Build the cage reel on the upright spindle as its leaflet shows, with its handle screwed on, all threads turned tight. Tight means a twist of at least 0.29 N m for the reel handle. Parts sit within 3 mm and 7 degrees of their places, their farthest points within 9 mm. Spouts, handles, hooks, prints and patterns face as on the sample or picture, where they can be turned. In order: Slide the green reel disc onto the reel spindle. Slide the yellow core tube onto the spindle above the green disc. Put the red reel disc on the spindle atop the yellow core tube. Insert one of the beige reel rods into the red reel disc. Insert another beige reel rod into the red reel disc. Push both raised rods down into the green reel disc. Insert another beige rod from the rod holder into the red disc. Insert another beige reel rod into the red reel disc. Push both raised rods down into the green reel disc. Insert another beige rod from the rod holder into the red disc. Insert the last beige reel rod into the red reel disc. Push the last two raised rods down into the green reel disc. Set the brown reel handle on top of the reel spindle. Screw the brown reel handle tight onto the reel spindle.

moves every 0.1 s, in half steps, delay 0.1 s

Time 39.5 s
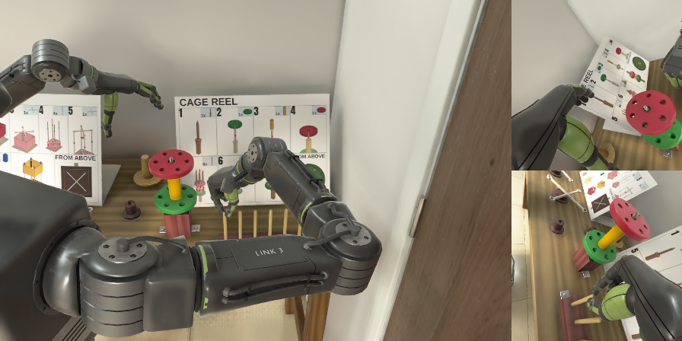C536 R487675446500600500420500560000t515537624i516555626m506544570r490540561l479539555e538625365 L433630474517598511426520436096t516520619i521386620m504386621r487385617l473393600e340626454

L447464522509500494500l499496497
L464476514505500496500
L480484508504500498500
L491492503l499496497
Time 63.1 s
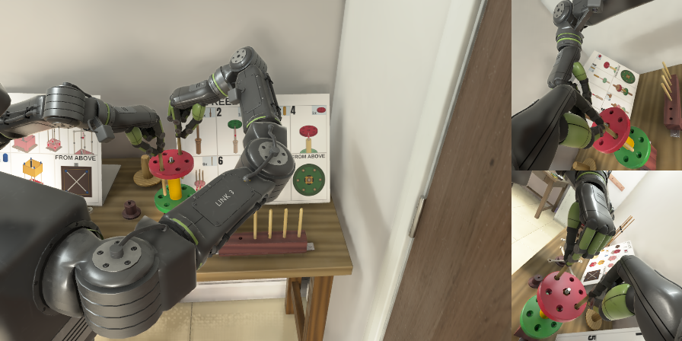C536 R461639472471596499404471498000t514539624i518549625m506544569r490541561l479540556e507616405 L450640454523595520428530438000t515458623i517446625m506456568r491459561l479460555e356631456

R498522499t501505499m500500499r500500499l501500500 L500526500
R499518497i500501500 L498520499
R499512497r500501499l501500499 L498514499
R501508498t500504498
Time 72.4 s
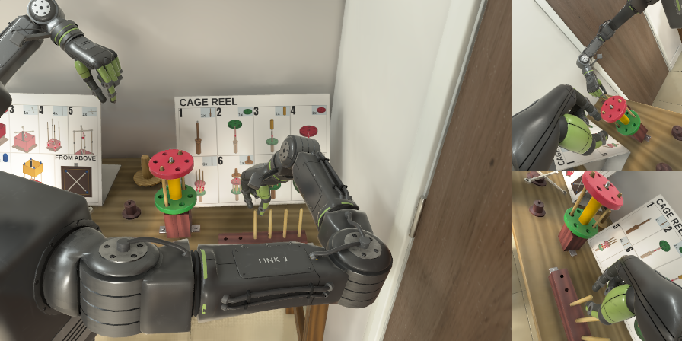C536 R505673447500600500431500572006t515532625i515563627m506544574r490540566l478539560e540624358 L419621481526595486417530547008t515469624i516435626m506457574r490460566l478461559e344620456

Rt500506500i501494500
Rt500505500i501494500
Rt500505499i501493499
Ri501495498
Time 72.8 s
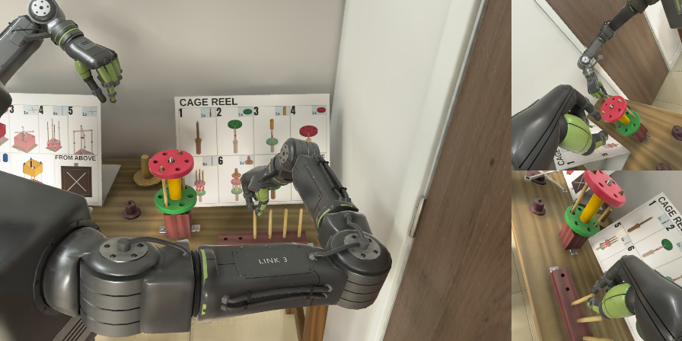C536 R505675447500600500431500572000t515538625i516558627m506544574r490540566l478539560e540624359 L419621480526595486417530547008t515469624i516435626m506457574r490460566l478461559e344620456

Rt501507497i501492497m500500497r500500498l501500498
Rr500500497
Rm500500497l501500497
R499490497m500500497r500500497
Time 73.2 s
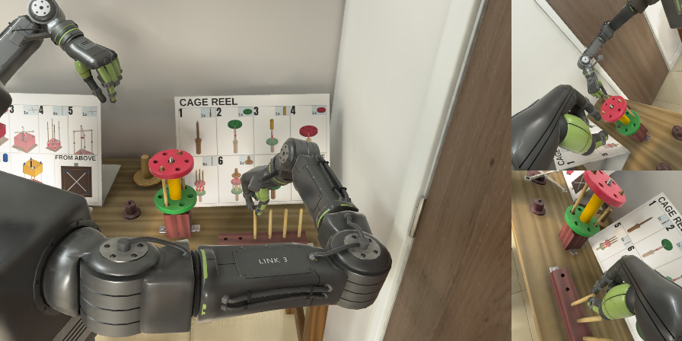C536 R505675447500600500431500572000t515538624i516557626m506544572r490540564l479540558e540624359 L419621481526595486417530547008t515469624i516435626m506457574r490460566l478461559e344620456

R499480497m500500497r500500497l500500498
R498462499
R494446501i501492497m500500497r500501498l500501498
R487432505
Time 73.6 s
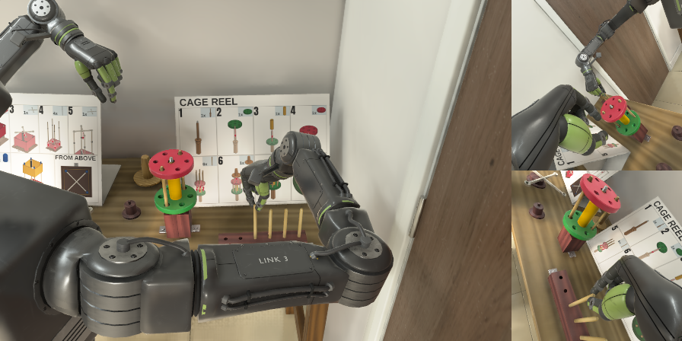C536 R505669447500600500431500572000t515538624i516557626m506544569r490540561l479540555e540623358 L419621480526595486417530547008t515469624i516435626m506457574r490460566l478461559e344620456

R476424508
R465416512501498498500i501493498r499501499l500500499e495466528
R457408517501496498500
R456406518
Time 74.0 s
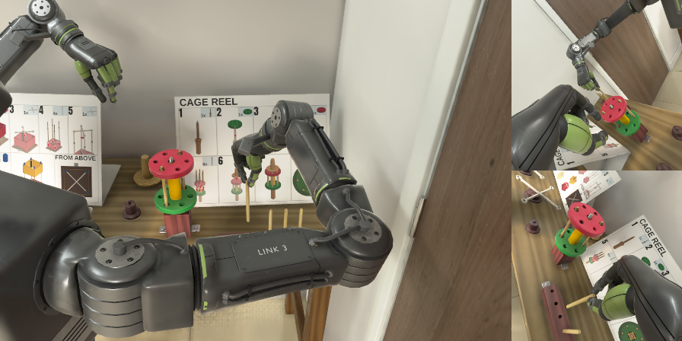C536 R500652450500600501430500572000t515538624i516556626m506544567r490541560l479541554e539617362 L419621480526596486417530547008t515469624i516435626m506457574r490460566l478461559e344620456

R456408518497498501500
R456408518500496500500
R455408520e476456549
R453414519500498500500e473452547
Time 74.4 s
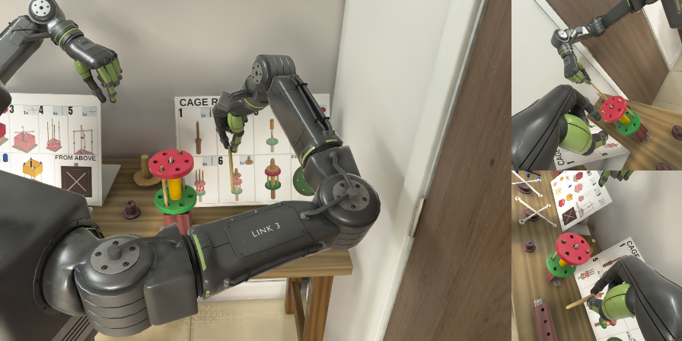C536 R490632454500600500429500570000t515538624i516556626m506544567r490542559l478540554e536609372 L419621481526595486417530547008t515469624i516435626m506457574r490460566l478461559e344620456

R450422519e468456551
R445436521500498500500e466460547
R440450524500496500500e463466547 Le499492502
R435470528
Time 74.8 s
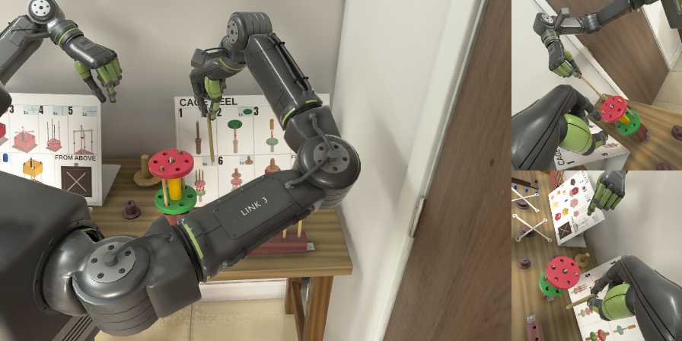C536 R478616459500600500427500569000t515538624i516556626m506544567r490542559l478540554e529599382 L419621481526595486417530547008t515469624i516435626m506457574r490460566l478461559e344620456

R428482531503498499500
R425502531
R425514531500498500500
R433518527
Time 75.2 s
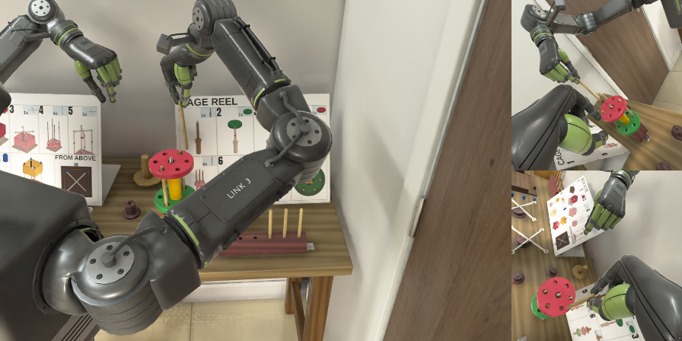C536 R462614466500600500426500567000t515538624i516556626m506544567r490542559l478540554e520596393 L419621481526595486417530547008t515469624i516435626m506457574r490460566l478461559e343619456

R447516522502498501500
R465512512502498501500e479498517
R481508506e490500508
R493500500
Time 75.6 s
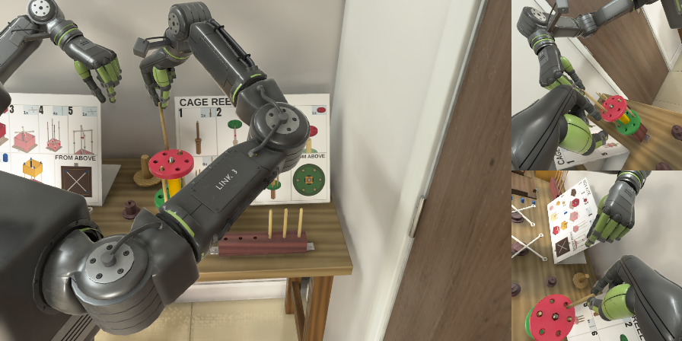C536 R452618471500600500425500566000t515538624i516556626m506544567r490542559l478540554e513596400 L419622481526595486417530547008t515469624i516435626m506457574r490460566l478461559e343619456

hold
hold
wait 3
R502498497
R503498495
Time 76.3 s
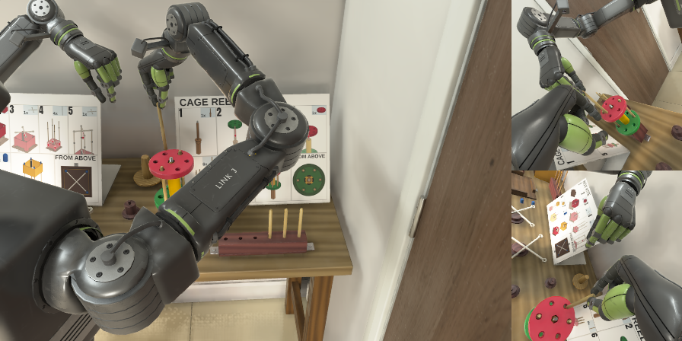C536 R451618471500600500425500566000t515538624i516556626m506544567r490542559l478540554e512596400 L419621481526595486417530547008t515469624i516435626m506457574r490460566l478461559e343619456

hold
hold
hold
R498502499
R496508499
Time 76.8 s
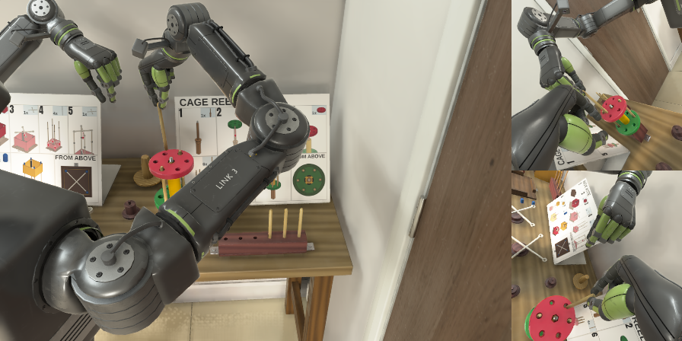C536 R451618471500600500425500566000t515538624i516556626m506544567r490542559l478540554e512596400 L419621481526595486417530547008t515469624i516435626m506457574r490460566l478461559e343619456

R496514499
R496516499
R497514501
R502510501
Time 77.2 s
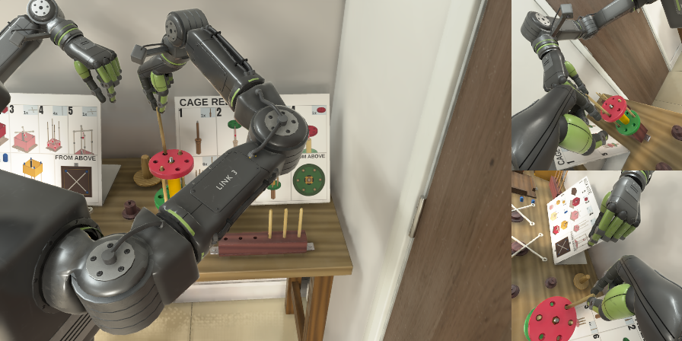C536 R450621472500600500425500566000t515538624i516556626m506544567r490542559l478540554e512597401 L419621481526595486417530547008t515469624i516435626m506457574r490460566l478461559e343619456

R504506501
R504504501
hold
hold
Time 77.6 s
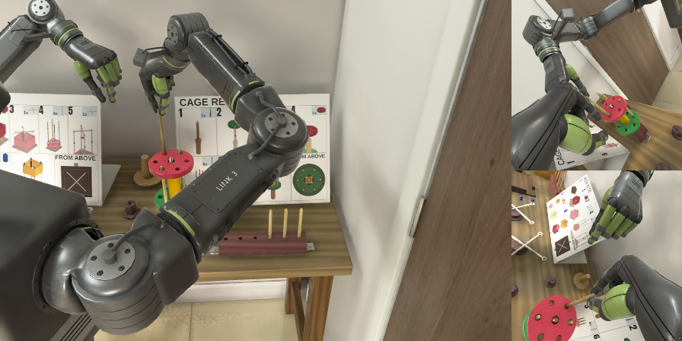C536 R451623473500600500425500566000t515538624i516556626m506544567r490542559l478540554e512599401 L419621481526595486417530547008t515469624i516435626m506457574r490460566l478461559e343619456

hold
Rt500503499i501496499
Rt500499500i500499500
Rt500498500i500502500
Rt500496500i499504500
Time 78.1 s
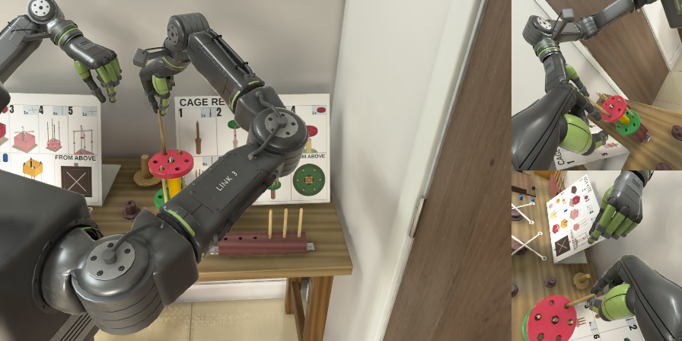C536 R451623473500600500425500566000t515537624i516557626m506544567r490542559l478540554e512599401 L419621481526595486417530547008t515469624i516435626m506457574r490460566l478461559e343619456

Rt500493500i499508499m500500502r500500502l500500501
Rm500499503r500498503l500500503
Rt500497500i499504500m500498504r500498503
Ri500501500m500499504r500499503
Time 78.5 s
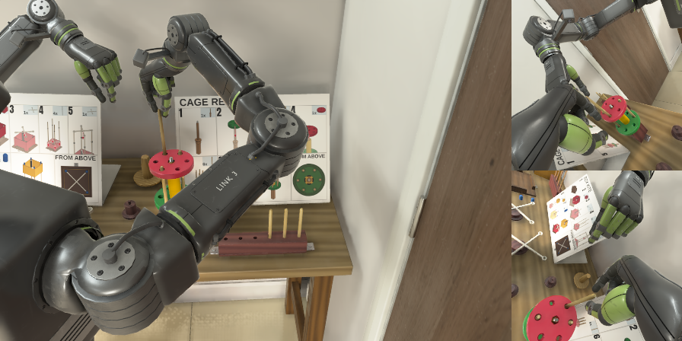C536 R451623473500600500425500566008t515530624i515564625m506543569r490540562l478540555e512599401 L419621481526595486417530547008t515469624i516435626m506457574r490460566l478461559e343619456

R499494497m500500502l500500502
R499488497i500499500m500500502r500500502
R505480496m500501502r500500502
R512474493l501500501
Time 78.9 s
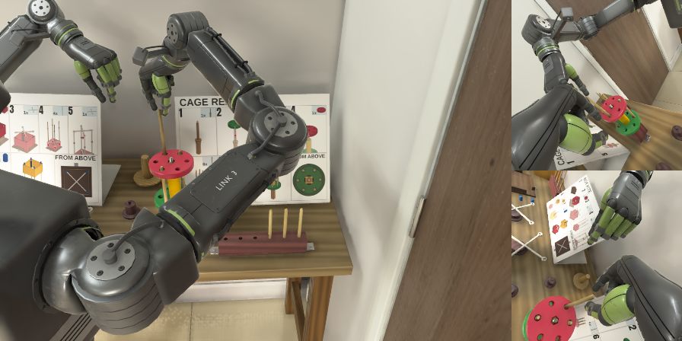C536 R451622473500600500425500566007t515531624i515564626m506542572r490540564l478540558e512598401 L419621481526595486417530547008t515469624i516435626m506457574r490460566l478461559e343619456

R530474484500502500500r500501502
R556480475500506500500m500501501l501499501
R579490466500506500500r500500501e548502455
R587500460500506500500e551508450
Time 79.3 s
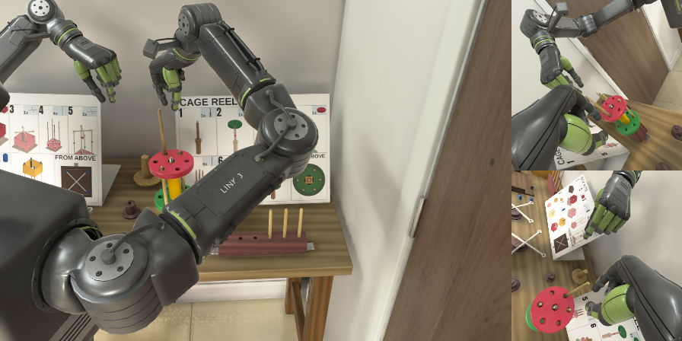C536 R459617469500600500427500568008t515531624i515564626m506544574r490540566l479540559e516597397 L419621481526595486417530547008t515469624i516435626m506457574r490460566l478461559e343619456

R586508462500508500500e550514444
R582518464500508500500
R576530467500508500500
R572540469500508500500
